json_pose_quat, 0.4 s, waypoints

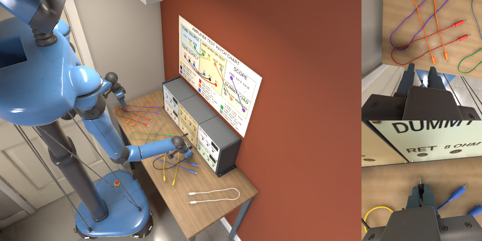R 524 -261 19, 41 4 -91, 10 -100 0, 11. L 315 258 151, 14 0 -99, -1 -100 0, 30. Base. Camera 21 -981 1318, 35 57 -74, 85 -52 0
{"right": {"position": [0.524, -0.261, 0.019], "rotation": [0.011, -0.977, -0.048, -0.209], "gripper": 0.011}, "left": {"position": [0.315, 0.258, 0.151], "rotation": [0.001, 0.998, -0.005, 0.068], "gripper": 0.030}, "base": [0.000, 0.000, 0.000]}

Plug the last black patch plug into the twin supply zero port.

{"right": {"position": [0.501, -0.251, 0.163], "rotation": [0.009, -0.977, -0.044, -0.211], "gripper": 0.000}}
